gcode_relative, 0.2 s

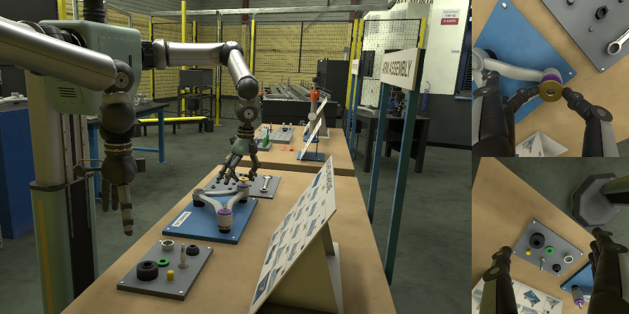R 374 -371 149, -1 0 -100, -71 71 1, 126, tips 0 -75 145, 23 74 147, 0 74 147, -23 74 147. L 512 178 101, -2 0 -100, 71 70 -2, 36, tips 0 28 145, 23 -85 142, 0 -25 146, -23 -78 145. Base. Camera 857 -1073 499, -28 93 -24, 96 29 3

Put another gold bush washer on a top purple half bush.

T2 G91 G1 X-0.2 Y-0.6 Z-2.4 A0.0 B0.0 C0.0 S20.7
